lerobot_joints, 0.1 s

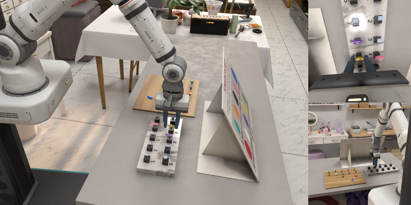R joints 7 45 100 0 35 -92, 607 -65 61, 0 0 -100, -100 8 0, 29. Torso joints 542. Base. Camera 606 -848 699, -6 82 -57, 100 9 1
{"j1.pos": 6.8, "j2.pos": 45.1, "j3.pos": 100.4, "j4.pos": 0.1, "j5.pos": 34.5, "j6.pos": -92.2, "grip.pos": 27, "t1.pos": 542.0, "forward.pos": 0.0, "left.pos": 0.0, "turn_left.pos": 0.0}

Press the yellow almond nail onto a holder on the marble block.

{"j1.pos": 6.8, "j2.pos": 45.1, "j3.pos": 100.3, "j4.pos": 0.1, "j5.pos": 34.6, "j6.pos": -92.3, "grip.pos": 36, "t1.pos": 542.1, "forward.pos": -0.2, "left.pos": 0.0, "turn_left.pos": 0.0}
